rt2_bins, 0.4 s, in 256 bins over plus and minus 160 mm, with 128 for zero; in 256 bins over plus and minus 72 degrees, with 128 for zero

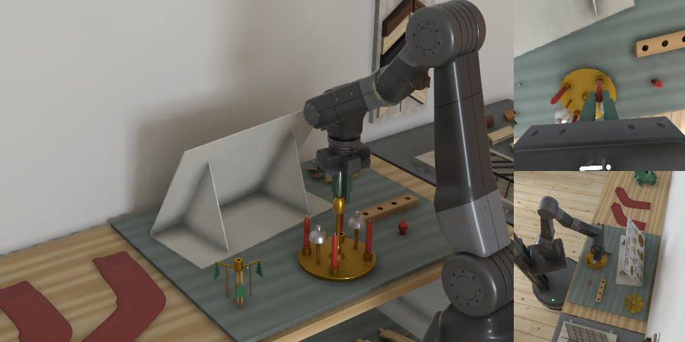R 421 -232 952, 0 0 -100, -60 -80 0, 12. Camera -128 1289 1806, 40 -80 -44, -90 -44 -1

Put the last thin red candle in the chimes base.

0 128 128 126 128 128 128 255
